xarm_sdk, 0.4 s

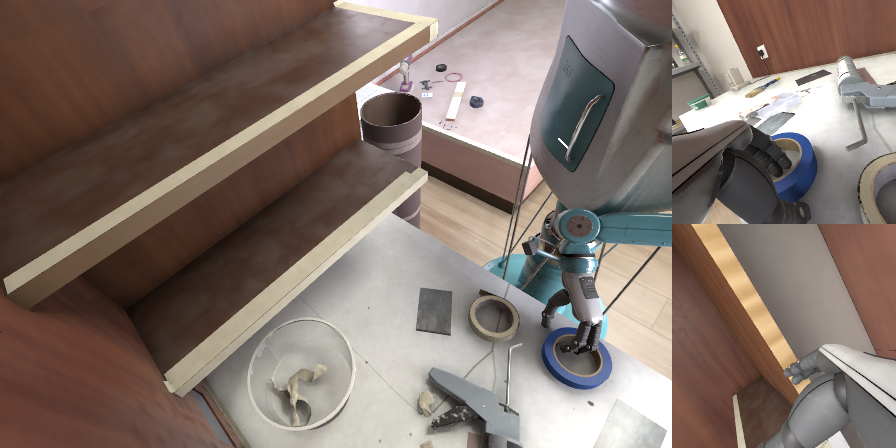R 440 -126 756, 10 95 -28, 100 -9 3, 96, tips 15 -12 123, 21 106 124, 4 106 125. L 184 336 21, 31 23 -92, 31 -94 -13, 43, tips 15 -18 124, 21 -76 125, 4 -76 125. Camera 502 651 777, 14 -65 -75, -99 -3 -16
right.set_servo_cartesian([439.7, -126.4, 756.2, 173.1, -73.3, 91.3])
right.set_gripper_position(850)
right.move_thumb(15.0, -12.0, 123.1)
right.move_index(21.2, 105.6, 124.3)
right.move_middle(4.0, 106.3, 125.3)
left.set_servo_cartesian([184.2, 336.0, 21.1, -171.9, -21.2, 15.6])
left.set_gripper_position(380)
left.move_thumb(15.2, -17.8, 124.1)
left.move_index(20.7, -75.6, 125.1)
left.move_middle(4.2, -75.9, 124.9)

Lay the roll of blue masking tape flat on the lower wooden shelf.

right.set_servo_cartesian([439.9, -126.4, 756.0, 173.1, -73.3, 91.3])
left.set_servo_cartesian([183.3, 336.0, 19.7, -171.9, -21.2, 15.5])
left.set_gripper_position(272)
left.move_thumb(15.8, -28.9, 123.1)
left.move_index(20.7, -68.1, 124.6)
left.move_middle(4.3, -70.4, 124.4)
